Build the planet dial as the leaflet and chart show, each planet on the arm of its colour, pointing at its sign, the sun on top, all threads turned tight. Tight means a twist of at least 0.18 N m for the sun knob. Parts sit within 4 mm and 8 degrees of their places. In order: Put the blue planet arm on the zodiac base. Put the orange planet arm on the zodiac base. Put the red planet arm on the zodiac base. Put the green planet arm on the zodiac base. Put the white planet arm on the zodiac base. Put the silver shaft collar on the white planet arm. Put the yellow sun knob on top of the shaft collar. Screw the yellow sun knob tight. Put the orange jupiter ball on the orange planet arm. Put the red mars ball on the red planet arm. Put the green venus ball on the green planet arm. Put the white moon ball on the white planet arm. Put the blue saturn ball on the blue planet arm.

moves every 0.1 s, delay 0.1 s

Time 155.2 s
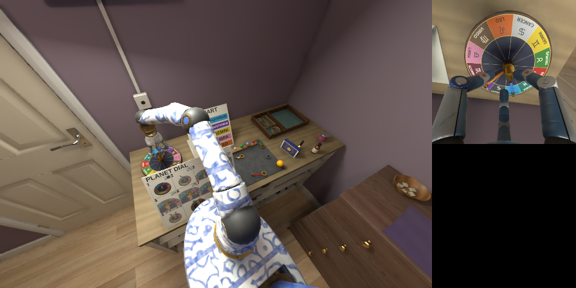C550 R417674380500600500400500490038t500473647i524514646m477514647e482585341

R549485512
R553488513
R553489513
R553488513
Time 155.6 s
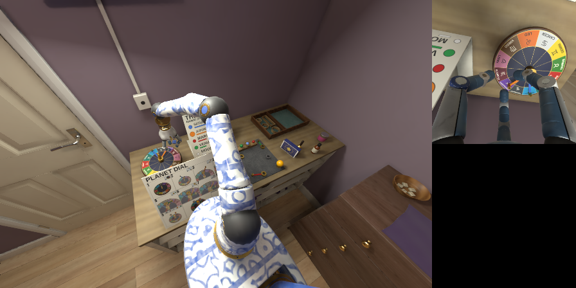C550 R438668385500600501401500490038t500473647i524514646m477514647e497576342

R553488513
R553488514500499500500
R553488514e535490494
R553488513e533492494
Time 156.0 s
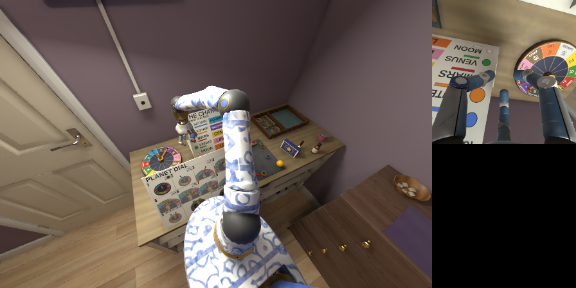C550 R460663391499600501401499489038t500473647i524514646m477514647e512568339

R553489513499500499500e530493493
R553488513e528494492
R553489512
R552491509
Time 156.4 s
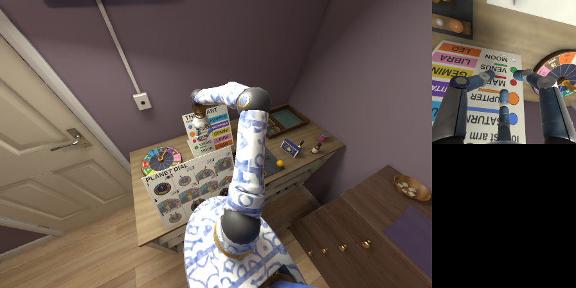C550 R483658396500600500401500489038t500473647i524514646m477514647e526565336

R551495503
R549502493
R548509484500499499500
R547513478
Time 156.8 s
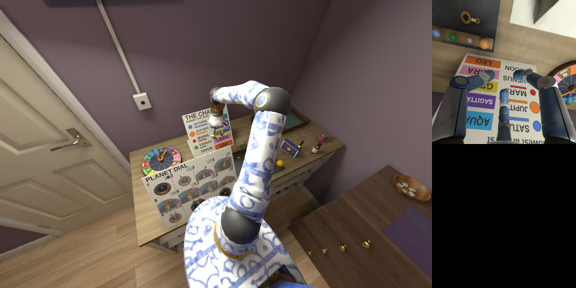C550 R504657395500600500401500489038t500473647i524514646m477514647e537562330

R547515475e526492478
R547515474500500500500
R547515474
R546515474
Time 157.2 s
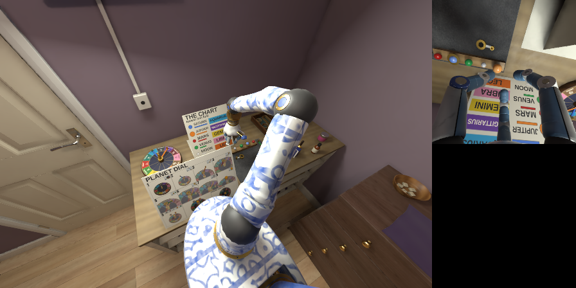C550 R526664383500600500401500488038t500473647i524514646m477514647e550557319

R546516474
R547515474
R547515474500499499500
R547515474
